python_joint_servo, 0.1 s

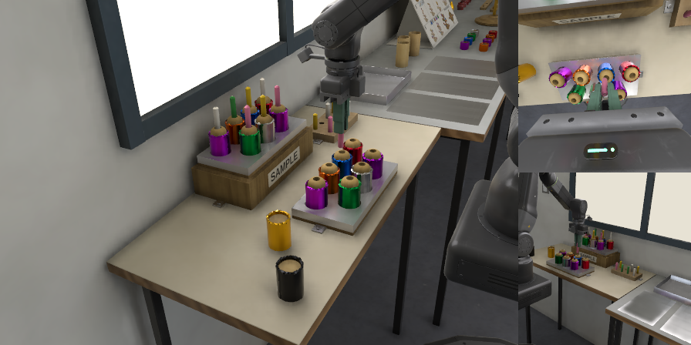R joints -5 24 105 0 51 5, 442 -33 150, 0 0 -100, 0 -100 0, 11. Torso joints 424. Base. Camera 60 863 607, 48 -72 -50, -85 -52 -7
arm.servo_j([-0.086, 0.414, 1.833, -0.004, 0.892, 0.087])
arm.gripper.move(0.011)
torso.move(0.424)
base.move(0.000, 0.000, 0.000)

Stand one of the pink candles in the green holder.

arm.servo_j([-0.216, 0.354, 1.912, 0.004, 0.875, 0.211])
arm.gripper.move(0.007)
